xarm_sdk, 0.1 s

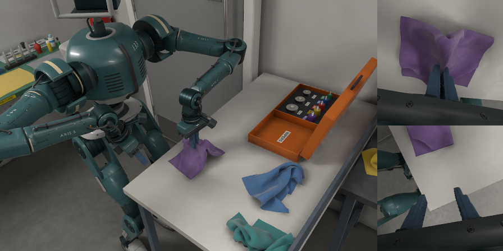R 306 -154 165, 8 33 -94, 97 -23 0, 50. L 342 73 66, 0 0 -100, -12 -99 0, 4. Base. Camera 968 -587 879, -55 56 -62, 76 64 -9
right.set_servo_cartesian([306.1, -153.9, 164.9, 179.7, -19.7, 76.8])
right.set_gripper_position(385)
left.set_servo_cartesian([342.1, 73.1, 66.4, 179.7, 0.2, -7.0])
left.set_gripper_position(27)
base.move(0.0, 0.0, 0.0)

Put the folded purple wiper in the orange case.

right.set_servo_cartesian([306.2, -153.8, 165.0, 179.7, -19.7, 76.8])
left.set_servo_cartesian([342.1, 73.1, 84.4, 179.8, 0.3, -7.0])
left.set_gripper_position(42)
base.move(0.0, -0.1, 0.0)
